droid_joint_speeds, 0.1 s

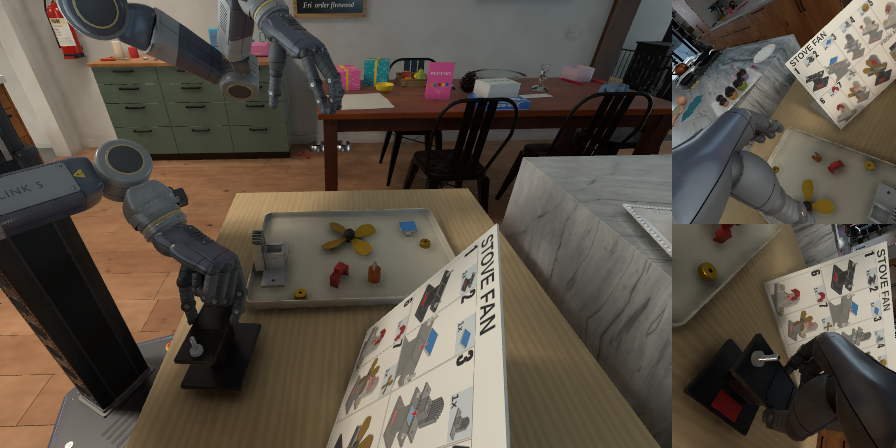R joints 16 52 -95 92 6 -85 47, 488 -25 109, 20 -43 -88, 91 42 0, 29, tips 16 17 125, 14 77 125, 6 45 63, -10 42 56, -22 41 51. L joints 62 63 -53 114 59 -93 24, 479 255 343, 6 -9 -99, -99 13 -8, 96, tips 15 12 123, 21 -106 124, 4 -106 125, -13 -107 122, -28 -104 102. Torso joints 663. Base. Camera 801 -249 497, -37 74 -56, 90 45 -1

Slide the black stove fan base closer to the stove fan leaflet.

[-0.43, 0.06, 0.37, -0.39, 0.08, -0.33, 0.24, 0.86, -0.015, -0.010, 0.002, 0.000, 0.000, 0.000, 0.000, 0.000, 0.000, 0.004, 0.017, -0.007, -0.006, 0.017, -0.016, -0.02, 0.04, 0.03, 0.00, 0.03, -0.02, 0.02, 0.00, 0.000, 0.000, 0.000, 0.000, 0.000, 0.000, 0.000, 0.000, 0.000, 0.000, 0.000, 0.000, 0.000, 0.000, 0.000, -0.012, 0.000, 0.000, 0.00]
